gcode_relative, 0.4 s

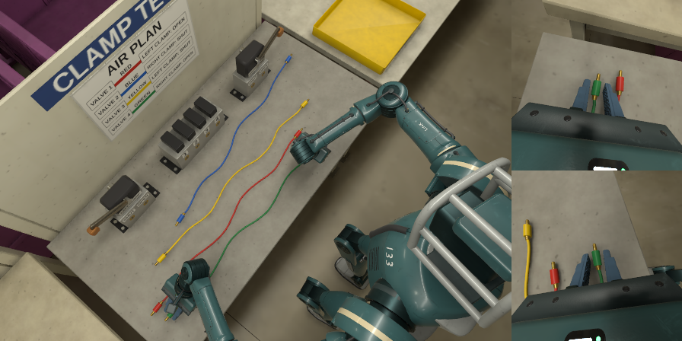R 445 -248 28, -3 -64 -77, -100 5 0, 25. L 483 492 28, 3 67 -75, 100 -4 0, 25. Base. Camera 283 322 1213, 22 -27 -94, -79 -62 -1

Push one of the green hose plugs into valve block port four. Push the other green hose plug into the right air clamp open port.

T1 G91 G1 X0.1 Y-0.1 Z-9.9
T2 G91 G1 X-0.1 Y-0.8 Z-9.8 A0.0 B0.0 C-0.2 S24.6
